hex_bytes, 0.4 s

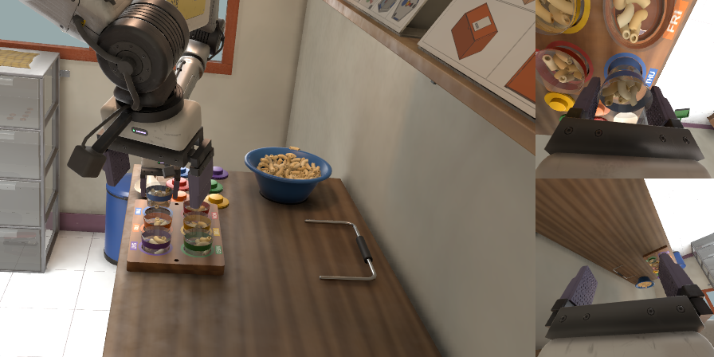R -88 302 676, 9 95 30, -95 0 31, 94. L -185 685 1466, 0 100 0, -99 0 -12, 68. Base. Camera 775, 5 39 92, 99 -13 0

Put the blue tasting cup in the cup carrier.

8008008008008008000007FB80A84C8008008004BF800800800
